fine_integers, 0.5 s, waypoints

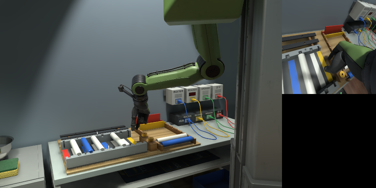R 311 -388 97, 25 17 -95, -21 -95 -22, 15, tips 14 26 124, 15 68 125, 6 44 74, -10 40 66. Base. Camera 66 615 437, 21 -96 -18, -98 -20 -3
31124,-38769,9663,-28995,3444,-3480,1525,1447,2552,12449,1528,6795,12530,626,4359,7419,-1007,4028,6585,0,0,0

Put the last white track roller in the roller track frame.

21829,-43204,8739,-29610,-4692,-1115,1516,1463,2554,12450,1517,6759,12523,611,4308,7390,-1006,4033,6589,-32,-1,-1
